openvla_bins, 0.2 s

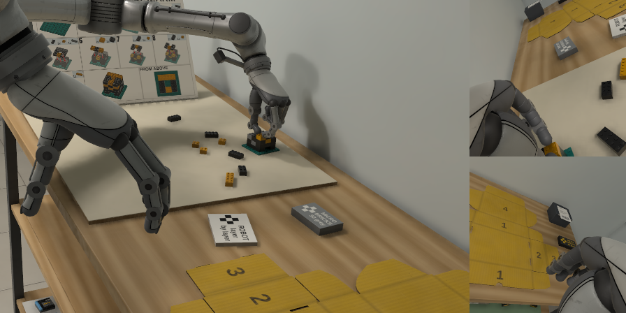R -142 49 672, -8 92 39, 100 8 2, 104, tips 9 -10 133, 25 112 135, 7 113 135, -11 113 131. L 62 -48 1533, -14 95 29, -65 -30 69, 3, tips 17 -37 122, 20 -64 122, 7 -49 68, -11 -47 60. Base. Camera 598, 8 -92 -39

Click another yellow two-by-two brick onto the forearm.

128 128 128 128 128 128 255 128 128 128 128 128 128 128 128 128 128 128 128 128 128 128 128 128 128 15 128 130 127 128 126 128 128 128 128 128 128 128 128 128 128
